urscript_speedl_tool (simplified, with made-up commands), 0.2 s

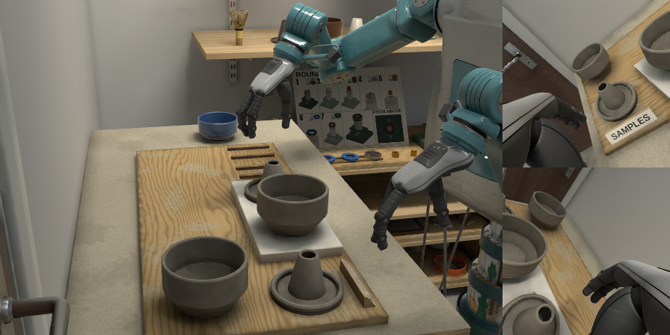R 37 382 1123, 0 100 0, -80 0 -60, 76, tips 15 1 125, 22 93 126, 4 93 126. L 243 417 761, 4 100 2, 92 -4 39, 96, tips 15 12 123, 21 -106 124, 4 -106 125. Camera 555, 0 39 92, 100 -1 0

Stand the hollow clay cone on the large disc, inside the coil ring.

right: speedl(in_tool([-0.073, -0.019, -0.094, 0.00, 0.00, 0.00]), a=5)
right: rq_move(42)
right: set_thumb([0.000, 0.000, 0.000])
right: set_index([0.000, 0.000, 0.000])
right: set_middle([0.000, 0.000, 0.000])
left: speedl(in_tool([0.000, 0.000, 0.000, 0.00, 0.00, 0.00]), a=5)
left: rq_move(0)
left: set_thumb([0.000, 0.000, 0.000])
left: set_index([0.000, 0.000, 0.000])
left: set_middle([0.000, 0.000, 0.000])
